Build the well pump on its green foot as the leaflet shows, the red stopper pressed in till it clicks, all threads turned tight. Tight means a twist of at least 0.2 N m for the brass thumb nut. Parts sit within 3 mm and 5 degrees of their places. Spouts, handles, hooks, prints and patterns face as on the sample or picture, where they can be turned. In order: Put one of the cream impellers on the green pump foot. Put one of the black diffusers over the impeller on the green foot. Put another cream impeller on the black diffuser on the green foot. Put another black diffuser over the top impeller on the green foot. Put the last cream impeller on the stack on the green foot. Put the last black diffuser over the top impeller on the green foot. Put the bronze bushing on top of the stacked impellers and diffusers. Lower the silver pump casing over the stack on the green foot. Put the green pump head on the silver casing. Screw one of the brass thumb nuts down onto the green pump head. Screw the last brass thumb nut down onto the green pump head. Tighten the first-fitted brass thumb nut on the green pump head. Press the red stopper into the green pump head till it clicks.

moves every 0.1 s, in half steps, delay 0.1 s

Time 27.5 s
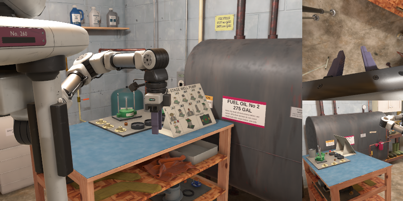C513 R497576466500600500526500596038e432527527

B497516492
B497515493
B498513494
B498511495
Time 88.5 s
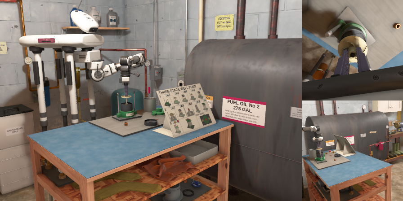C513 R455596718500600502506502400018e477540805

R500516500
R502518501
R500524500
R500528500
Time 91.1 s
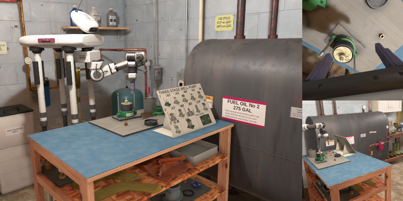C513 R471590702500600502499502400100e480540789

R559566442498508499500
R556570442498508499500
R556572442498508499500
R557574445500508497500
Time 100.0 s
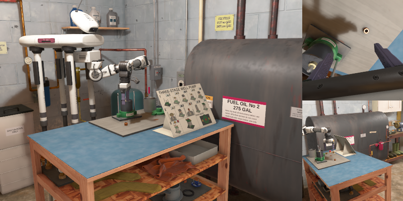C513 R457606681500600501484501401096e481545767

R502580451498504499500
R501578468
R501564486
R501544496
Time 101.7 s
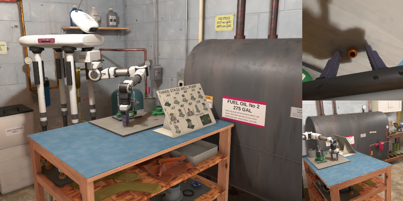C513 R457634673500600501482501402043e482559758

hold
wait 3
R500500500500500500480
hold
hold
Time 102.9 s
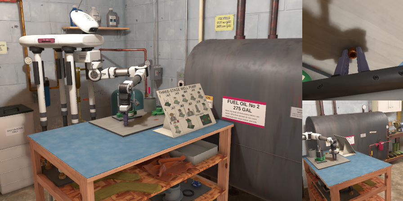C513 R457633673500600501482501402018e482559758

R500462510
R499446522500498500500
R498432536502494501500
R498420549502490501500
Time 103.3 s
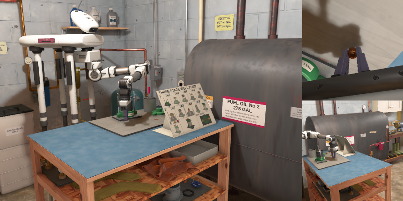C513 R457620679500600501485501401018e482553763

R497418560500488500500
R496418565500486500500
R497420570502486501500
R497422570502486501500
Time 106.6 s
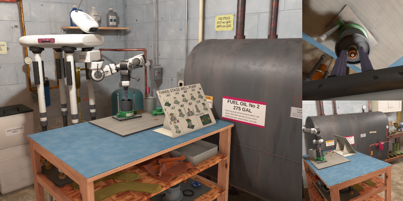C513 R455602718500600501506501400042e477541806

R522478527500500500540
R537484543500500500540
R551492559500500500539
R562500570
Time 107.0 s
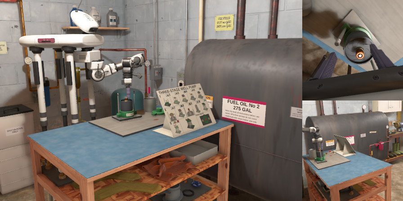C513 R463598727500600501506501400099e473542816

R566504575
R566506575
R566508575
R568508576
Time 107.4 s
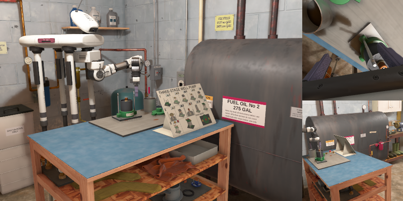C513 R477599743499600501506501400109e466547832

R568510576
R566510572
R557514563
R547518553
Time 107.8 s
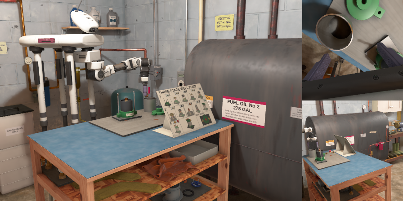C513 R491601758499600501506501400109e458551841

R532520537
R518518519
R507512508
hold
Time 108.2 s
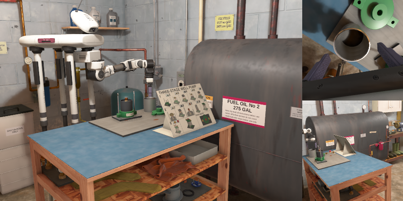C513 R496605763499600501506501400109e457553844

hold
hold
R500508500
R498522499
R498536499
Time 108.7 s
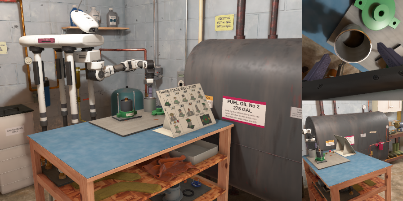C513 R496606763499600501506501400109e457554844

R500546500
R500544500
R500536500
R500526500
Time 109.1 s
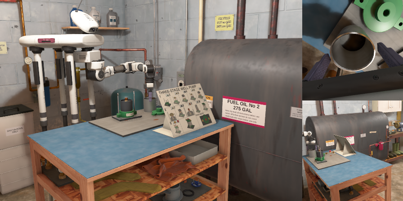C513 R496616763499600501506501400109e457558844

R500518500
R500508500
hold
R500500500
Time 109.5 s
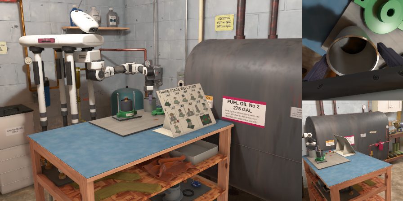C513 R496618763499600501506501400109e457560844

hold
R500500500500500500479
hold
R500500500
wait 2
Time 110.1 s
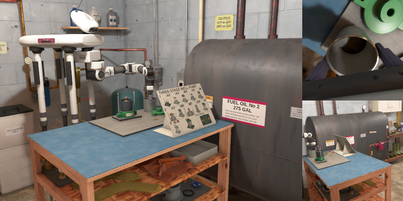C513 R495618763499600501506501400095e457560844

hold
R500498500
R500488500
R498472499
R495446494
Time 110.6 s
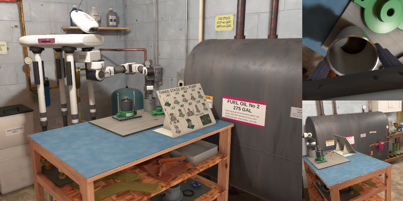C513 R495615763499600501506501400095e457558844

R488426486
R478408476
R470404467
R461406458
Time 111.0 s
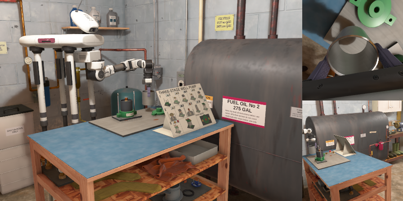C513 R490597757499600501506501400095e458549841

R458412453
R457414450
R456416449
R453416449
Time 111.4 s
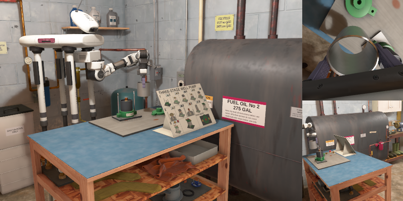C513 R482581748499600501506501400095e461538834

R453416449
R454418448
R451424443
R444436438
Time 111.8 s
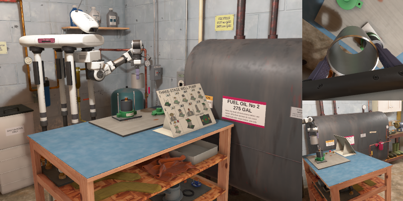C513 R470563735500600501506501400095e463527824

R439454431
R437484427e533490427
R441518432500498500500e539510429
R457556450e531516453
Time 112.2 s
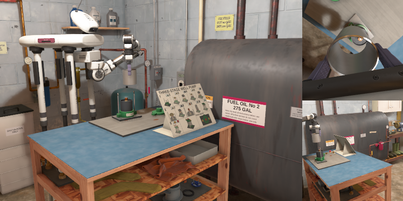C513 R458561722500600501507501400095e469523809

R475582471e521520476
R487586488e518528493
R495578496e514530501
R499556502e509522504
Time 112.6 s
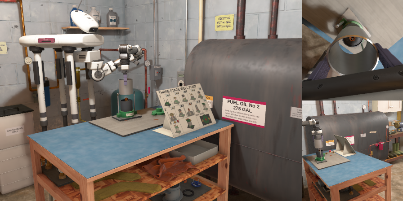C513 R455581718500600501507501400095e473528805

R500534503e505512504
R500512503
R500500500
hold
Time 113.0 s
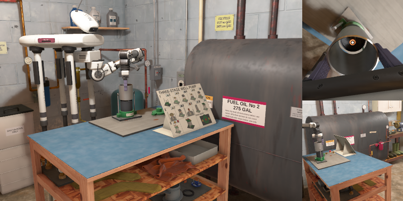C513 R455585718500600501507501400095e474530806

hold
R500502503
R500508503
R500512500
R500512500
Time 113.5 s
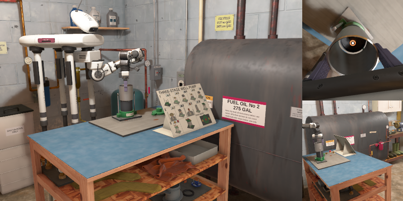C513 R455587718500600501507501400095e474531806

R500514500
R499516502
R499524502
R500532500
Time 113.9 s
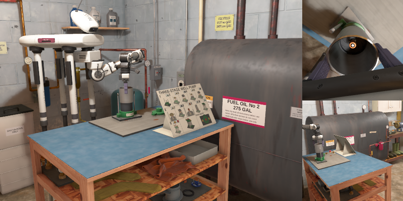C513 R455592718500600501507501400095e475533806

R500538500
R498540499
R498536499
R499528502
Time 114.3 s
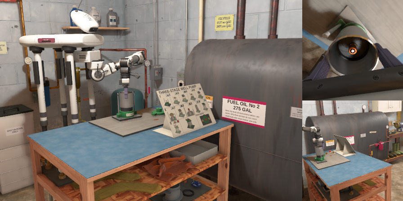C513 R455601718500600501507502400095e476537805

R499518502
R500512500
R500504500
hold
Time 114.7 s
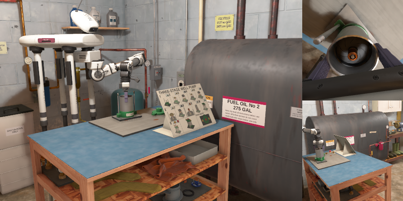C513 R455605718500600501507501400095e477539805

hold
R500502500500500500512
hold
hold
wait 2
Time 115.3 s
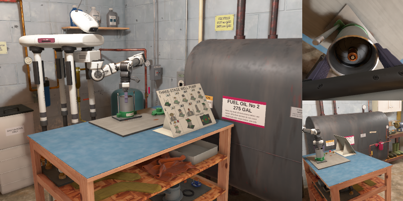C513 R455605718500600501507501400107e477539805

hold
R500492500
R500480500
R506460502
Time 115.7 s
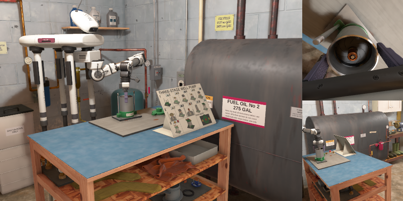C513 R455603718500600501507501400107e477538805

R512442507
R532436514
R561444526
R583470533
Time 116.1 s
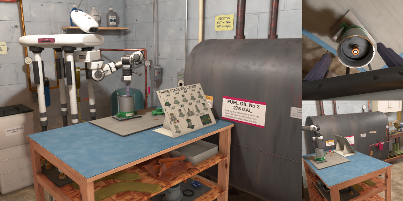C513 R462591721500600501507501400107e474535810

R592500537
R594526538
R594542538500500497500
R591552536
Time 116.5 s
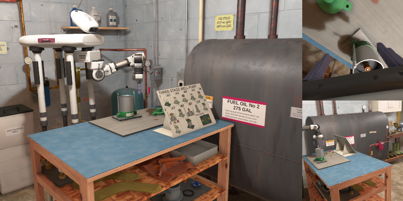C513 R482594729500600501507501400107e472541818

R587556534
R586560532
R583562533
R577560531
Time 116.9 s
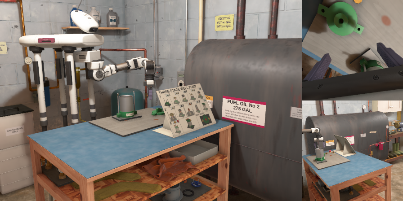C513 R500607736500600501507501400107e472549822

R568558526
R551550519500502500500
R530538510
R512522504
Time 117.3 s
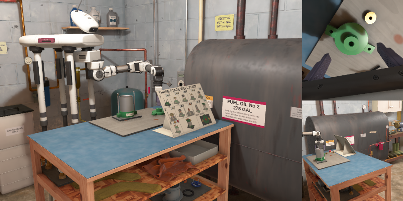C513 R512618741499600501506501400107e473555822

R504510501
hold
hold
hold
R498512499501500498460
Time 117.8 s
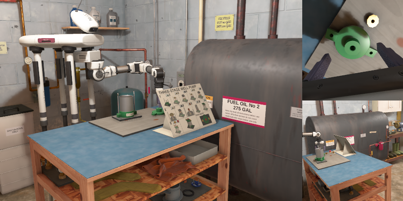C513 R512619741500600501506501400107e473556822

R497526500501500498460
R497538500500500500460
R500540500500498500460
R500532500500500500473
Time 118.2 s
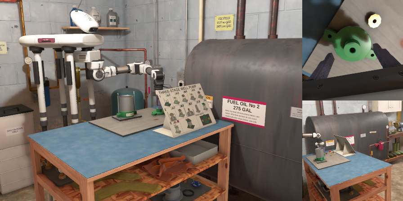C513 R512625741500600501506501400077e474559821

R500522500500500500500
R500512500
hold
hold
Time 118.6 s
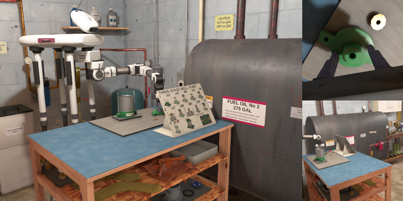C513 R512629741500600501507501400067e474561821

hold
hold
hold
hold
R500500500500500500475
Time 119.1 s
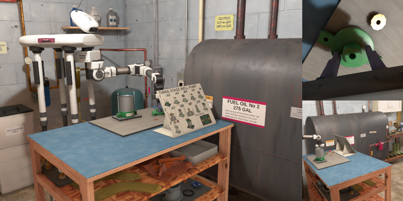C513 R512629741500600501507501400058e474560821

hold
hold
hold
R500492500
R498480499
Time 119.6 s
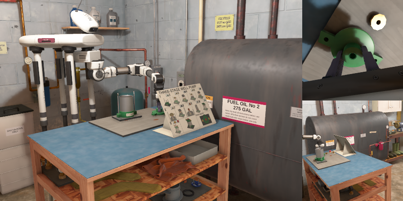C513 R512629741500600501507501400041e474560821

R494456498500502500500
R486432495
R476408492498506499500
R467396487498510499500
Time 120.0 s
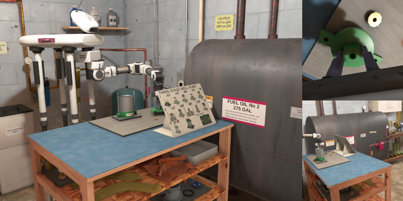C513 R510620740500600501505501400041e473554822

R461394485500512500500
R458396483501514498500
R455398481501514498500
R450400480500514500500
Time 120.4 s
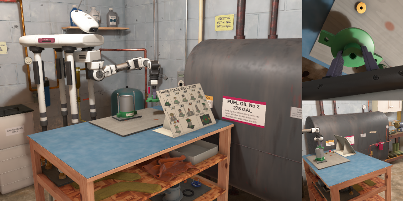C513 R500596736501600501495501400041e471543821

R441410475500516500500
R429422471500516500500
R415440466500516500500
R408460463500514500500
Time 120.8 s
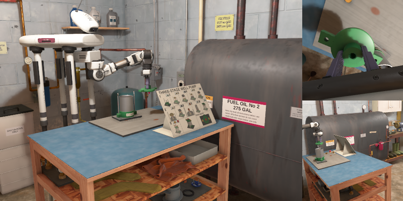C513 R488582731501600501485502401041e470535818

R403478459500514500500
R401488458499514502500
R406496462499512502500
R415502466498510499500
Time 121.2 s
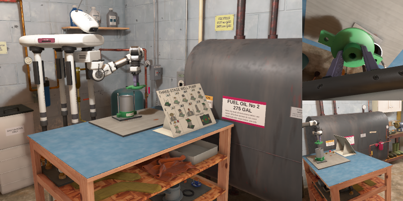C513 R465579722500600501474501404041e472531811

R434508475500508500500
R458512483
R482510491
R495502496
